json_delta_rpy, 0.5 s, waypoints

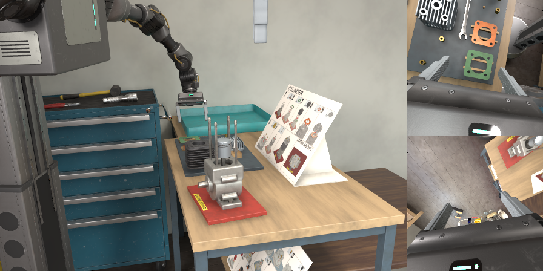R 585 -294 497, 0 0 -100, 0 100 0, 110. L 315 626 111, 14 -51 -85, -96 -27 0, 110. Base. Camera 567 -980 518, -12 95 -29, 99 12 -4

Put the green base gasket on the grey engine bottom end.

{"right": {"position": {"x": 0.2, "y": 0.6, "z": 0.1}}, "left": {"position": {"x": -23.7, "y": 5.7, "z": -81.1}, "rotation": {"roll": 0.3, "pitch": -0.2, "yaw": 0.0}, "grip": 0.95}, "base": {"forward": 0.2, "left": 0.0, "turn_left": 0.0}}
